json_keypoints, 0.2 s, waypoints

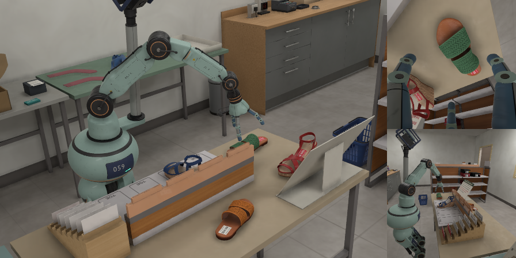R 384 504 133, 13 24 -96, -42 89 17, 142, tips 0 -82 147, 71 41 146, -71 41 146. Base. Camera 1747 -892 1049, -71 56 -42, 64 76 -6
{"arm": {"points": [368.3, 474.7, 248.5, 418.3, 431.5, 119.7, 349.8, 575.9, 146.6], "thumb": [0.0, -82.2, 146.8], "index": [71.0, 41.1, 146.5], "middle": [-71.0, 41.1, 146.5]}, "base": [0.0, 0.0, 0.000]}

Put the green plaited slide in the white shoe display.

{"arm": {"points": [369.5, 482.4, 237.6, 419.8, 441.4, 108.2, 349.7, 584.7, 137.0], "thumb": [0.0, -81.3, 146.8], "index": [70.9, 41.2, 146.5], "middle": [-70.8, 41.1, 146.5]}, "base": [-0.1, 0.0, 0.000]}
